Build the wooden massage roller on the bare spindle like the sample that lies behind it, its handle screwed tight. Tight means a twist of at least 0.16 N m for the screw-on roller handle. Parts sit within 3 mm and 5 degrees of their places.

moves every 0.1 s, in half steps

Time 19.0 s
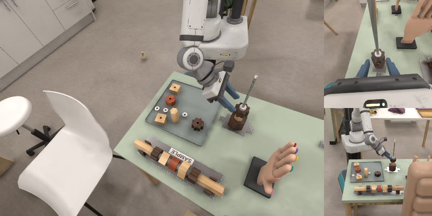C555 R540631341564571470458499409048e522520418

R404516570
R406530579502502501500
R408538584502504501500
R410540585
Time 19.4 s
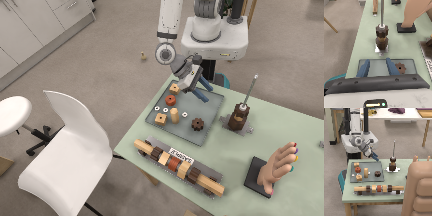C555 R523637356563571469456500410048e514520422

R410538587500504500500
R410540585
R410540585502502501500
R413538584502504501500
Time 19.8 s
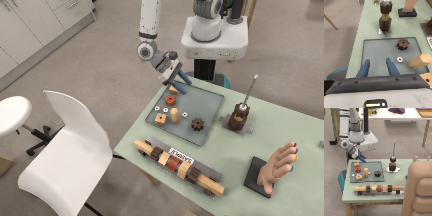C555 R504645374563570467454500411048e500522426

R425534573
R442526557
R462518534
R483508515
